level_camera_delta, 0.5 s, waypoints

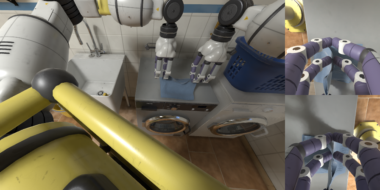R 370 426 483, -2 100 -6, -6 -7 -100, 0, tips 29 -8 235, 29 10 235, -29 13 235, -29 -12 235. L 126 426 519, -1 100 -9, 6 9 99, 0, tips 29 8 235, 29 -10 235, -29 -13 236, -29 12 236. Camera 1401, 0 78 63, 100 0 0

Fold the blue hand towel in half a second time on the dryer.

R503542541498500499500t500525487i500462479m500461480r500540479 L502542542494499499501t500474487i500538479m500540479r500459478
